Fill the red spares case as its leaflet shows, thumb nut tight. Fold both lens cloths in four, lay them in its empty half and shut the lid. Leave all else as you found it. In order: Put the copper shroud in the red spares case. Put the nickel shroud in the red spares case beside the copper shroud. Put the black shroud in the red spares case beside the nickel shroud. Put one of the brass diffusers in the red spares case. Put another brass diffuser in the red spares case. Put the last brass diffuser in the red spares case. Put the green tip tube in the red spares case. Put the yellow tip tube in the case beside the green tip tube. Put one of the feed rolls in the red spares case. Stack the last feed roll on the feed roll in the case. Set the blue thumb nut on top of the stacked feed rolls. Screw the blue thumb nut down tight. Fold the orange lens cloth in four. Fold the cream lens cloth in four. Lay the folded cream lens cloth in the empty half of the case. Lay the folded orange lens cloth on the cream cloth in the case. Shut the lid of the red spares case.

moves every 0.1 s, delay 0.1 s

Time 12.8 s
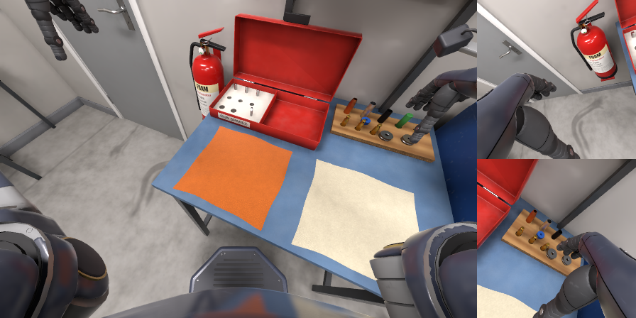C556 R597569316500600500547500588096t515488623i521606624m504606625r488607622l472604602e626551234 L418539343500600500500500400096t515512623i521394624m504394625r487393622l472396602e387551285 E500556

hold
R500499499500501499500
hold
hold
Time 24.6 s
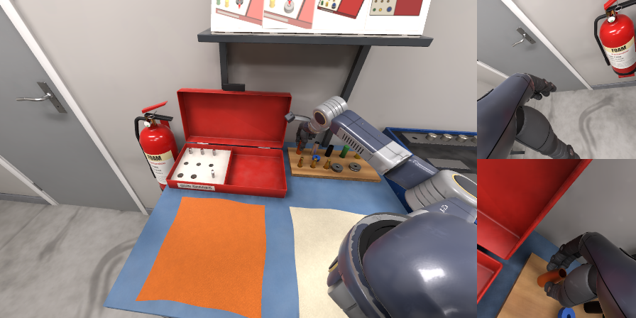C542 R562611388500600500511500599014t515531624i524560625m507561625r490541558l479541552e603576297 L378545297500600500541500409096t515512623i521394624m504394625r487393622l472396602e373557232 E476542

R500485499t502512497r500501499
R501485499t502513496i499493498m499495498r500501499
R500485498t502514496i498492498m499494498
R500485497r500501499
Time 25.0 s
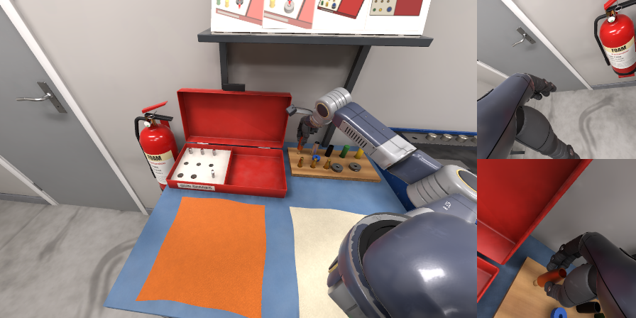C542 R562604388500600500511500599014t515531624i524560626m506561625r490542557l478542551e603573298 L378545297500600500541500409096t515512623i521394624m504394625r487393622l472396602e373557232 E476542

R500485496i498492497e500489502
R500485496m500494497
R498487490
R494490478
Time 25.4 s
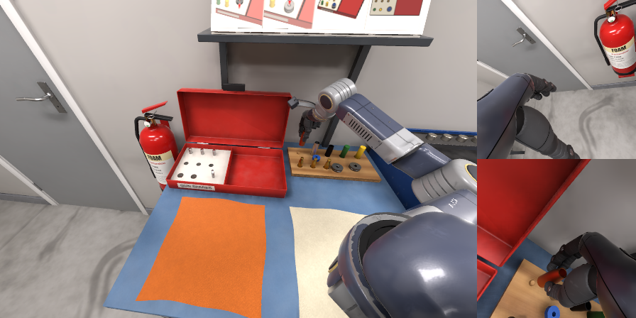C542 R562599387500600500511499599014t515531624i524559626m506561625r490543556l478542551e604569298 L378545297500600500541500409096t515512623i521394624m504394625r487393622l472396602e373557232 E476542

R492492470
R492493467
R485495471499500500500e504496494
R473497477e498494505
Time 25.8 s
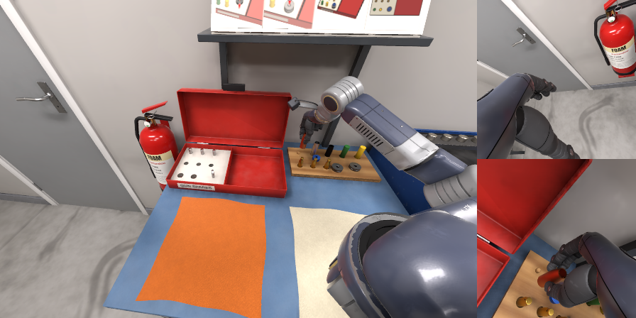C542 R559595376500600501511499599014t515531624i524559625m506560625r490543556l478542551e607569293 L378545297500600500541500409096t515512623i521394624m504394625r487393622l472396602e373557232 E476542

R464499482e492492514
R462499483e490494517
R460499487e485494523
R456500494e480493529
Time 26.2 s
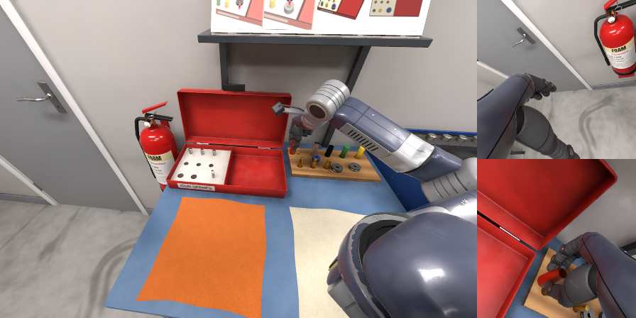C542 R545595367500600500511500599014t515531624i524559625m506560625r490543556l478542551e604567297 L378545297500600500541500409096t515512623i521394624m504394625r487393622l472396602e373557232 E476542

R454499500e474491533
R453499501e470491533
R453499501e466492532
R453499500e463493530
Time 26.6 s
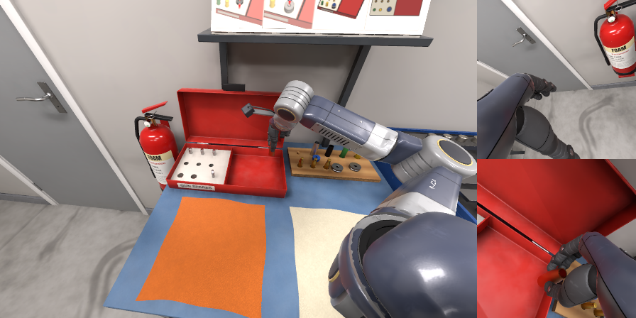C542 R525595366500600500511500599014t515531624i524559625m506560625r490543556l478542551e594563311 L378545297500600500541500409096t515512623i521394624m504394625r487393622l472396602e373557232 E476542

R453499500e463495527
R453498501e461493524
R453499501
R454499500
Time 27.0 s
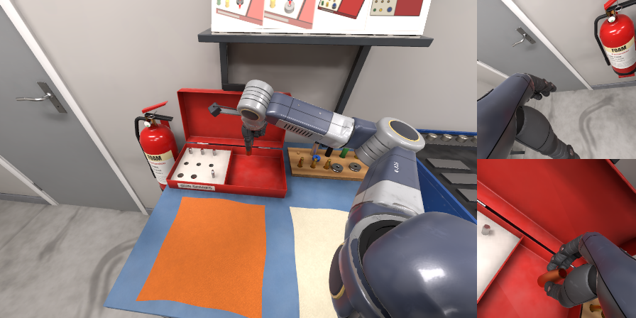C542 R504595367500600500511500599014t515531624i524559625m506560625r490543556l478542551e577559323 L378545297500600500541500409096t515512623i521394624m504394625r487393622l472396602e373557232 E476542

R454499501
R454499501e457494512
R453499500
R453499500
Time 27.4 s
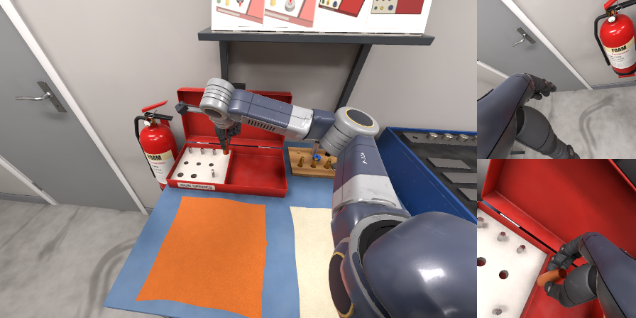C542 R484594367500600500511500599014t515531624i524559625m506560625r490543556l478542551e558557329 L379544297500600500541500409096t515512623i521394624m504394625r487393622l472396602e373556232 E476542

R459500503
R468502509
R474503512
R475503513e472500498
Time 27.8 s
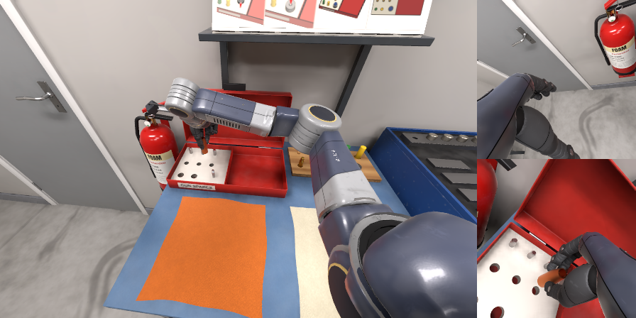C542 R466595370501600500511500599014t515531624i524559625m506560625r490543556l478542551e540557331 L379545297500600500541500409096t515512623i521394624m504394625r487393622l472396602e374557232 E476542

R475502513e471499497
R475502513e472498495
R480504513
R489503512
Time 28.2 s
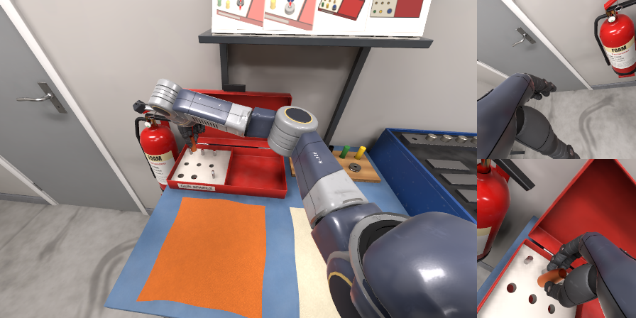C542 R454597376501600499511501599014t515531624i524559625m506560625r490543556l478542551e527557330 L379545297500600500541500409096t515512623i521394624m504394625r487393622l472396602e373557231 E476542

R495503512
R497504512
R497504512
R497504512
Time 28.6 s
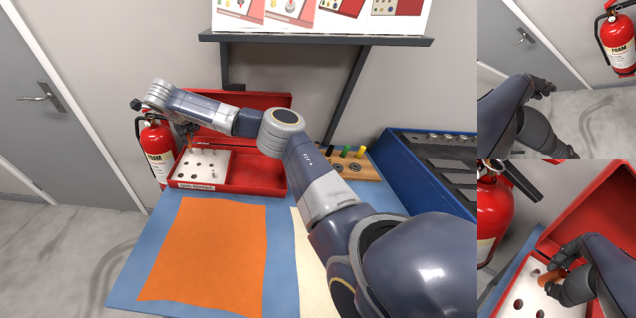C542 R450599381500600500511500599014t515531624i524559625m506560625r490543556l478542551e521558328 L379545297500600500541500409096t515512623i521394624m504394625r487393622l472396602e373557232 E476542

R497503509
hold
hold
hold
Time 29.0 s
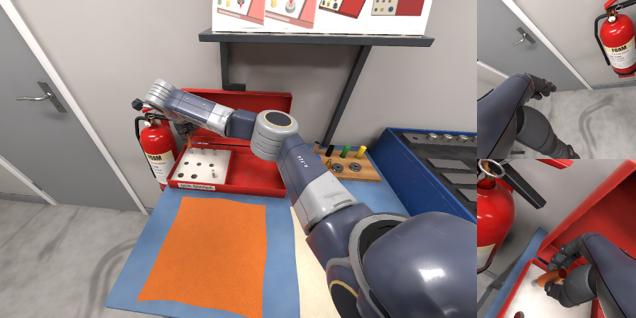C542 R449601385500600500511500599014t515531624i524559625m506560625r490543556l478542551e519559327 L379545297500600500541500409096t515512623i521394624m504394625r487393622l472396602e374557231 E476542

Rt501514496m500495498
hold
hold
R502499499
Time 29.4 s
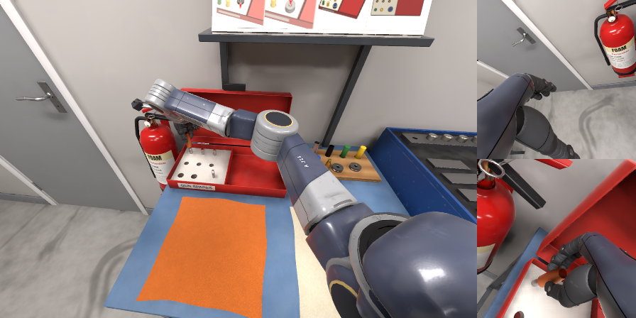C542 R449601385500600500511500599014t515531624i524559625m506561625r490543556l478542551e519559327 L379545297500600500541500409096t515512623i521394624m504394625r487393622l472396602e373557231 E476542

hold
hold
hold
R502500500
R502502500
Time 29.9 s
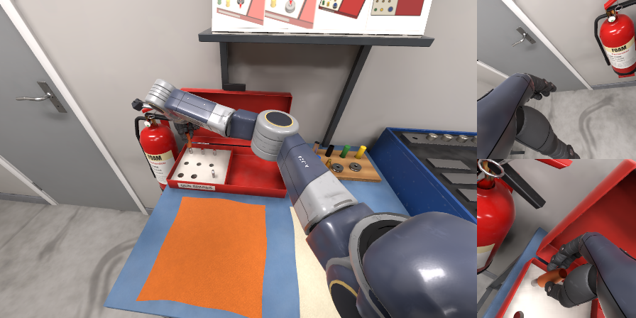C542 R449601385500600500511500599014t515531624i524559625m506561625r490543556l478542551e519559328 L379545297500600500541500409096t515512623i521394624m504394625r487393622l472396602e373557232 E476542

R502504500
R501504500
R501504500
R501504499
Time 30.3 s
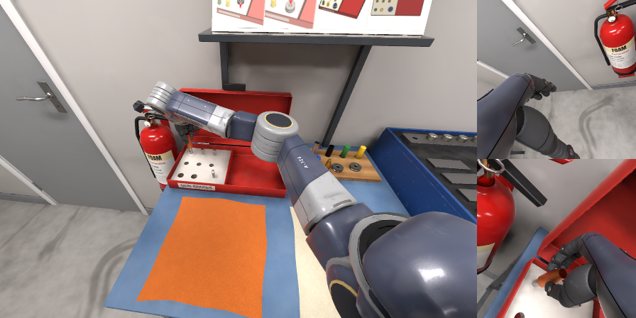C542 R449602386500600500511500599014t515531624i524559625m506561625r490543556l478542551e519560328 L379545297500600500541500409096t515512623i521394624m504394625r487393622l472396602e373557231 E476542

R501504499
R502504499501500501500
R502505499
R502505499
